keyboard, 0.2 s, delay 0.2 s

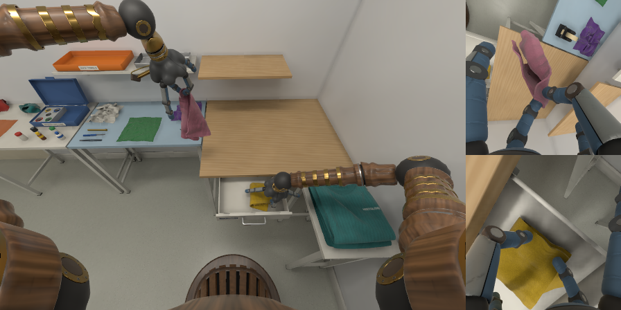R 228 937 434, 3 97 24, -10 24 -97, 58, tips 0 -40 179, 146 0 158, 1 38 178, -146 0 157. L -203 394 631, 12 93 36, -94 -1 35, 0, tips 0 11 176, 116 0 177, 1 -9 175, -115 0 177. Base. Head 0 52. Camera 1658, 0 79 61, 100 0 0

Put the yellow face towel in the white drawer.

R> s5 e3 z7 middle -1 1 1
